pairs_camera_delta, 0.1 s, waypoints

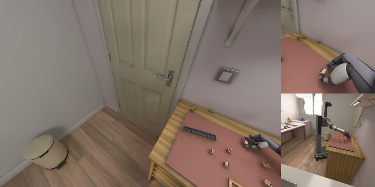R 574 266 533, -51 47 72, 44 -58 69, 10, tips 13 22 105, 13 53 105, 5 37 61, -8 34 54. Base. Head 0 40. Camera 1441, 0 -77 -64

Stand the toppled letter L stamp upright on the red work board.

position x=+5 y=+4 z=+0 rotation rx=+0.0 ry=+0.1 rz=+0.1 grip=-3 thumb thumb_x=+0 thumb_y=+2 thumb_z=+0 index index_x=+0 index_y=-2 index_z=+0 middle middle_x=+0 middle_y=+0 middle_z=-1 ring ring_x=+0 ring_y=+0 ring_z=+0 | base forward=+0 left=+0 turn_left=+0.0 | head pan=+0.1 tilt=+0.0
